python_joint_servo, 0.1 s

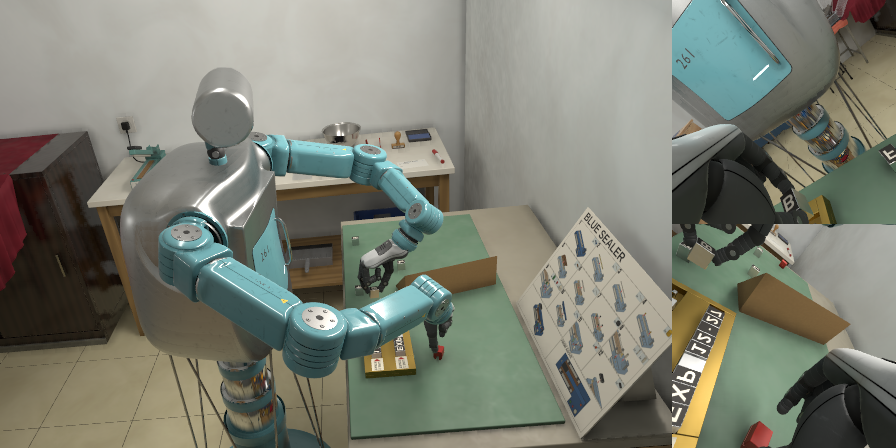R joints 81 34 -94 87 94 -42 -25, 509 -77 60, 0 1 -100, 32 95 1, 23, tips 15 21 124, 15 73 125, 6 43 74. L joints 79 23 -88 85 120 -90 -98, 356 67 96, -12 -4 -99, 92 37 -13, 7, tips 15 -32 123, 17 -63 124, 7 -45 63. Torso joints 353. Base. Camera 498 -1062 912, -17 86 -48, 99 14 -10
right.servo_j([1.405, 0.592, -1.646, 1.513, 1.632, -0.729, -0.441])
right.gripper.move(0.023)
right.move_thumb(0.015, 0.021, 0.124)
right.move_index(0.015, 0.073, 0.125)
right.move_middle(0.006, 0.043, 0.074)
left.servo_j([1.378, 0.404, -1.543, 1.489, 2.087, -1.565, -1.710])
left.gripper.move(0.007)
left.move_thumb(0.015, -0.032, 0.123)
left.move_index(0.017, -0.063, 0.124)
left.move_middle(0.007, -0.045, 0.063)
torso.move(0.353)
base.move(0.000, 0.000, 0.000)

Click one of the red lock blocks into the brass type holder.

right.servo_j([1.406, 0.592, -1.646, 1.514, 1.631, -0.729, -0.440])
right.gripper.move(0.022)
right.move_thumb(0.016, 0.020, 0.124)
right.move_index(0.015, 0.072, 0.125)
right.move_middle(0.006, 0.043, 0.073)
left.servo_j([1.364, 0.247, -1.581, 1.357, 2.060, -1.648, -1.846])
left.gripper.move(0.000)
left.move_thumb(0.017, -0.048, 0.118)
left.move_index(0.019, -0.047, 0.119)
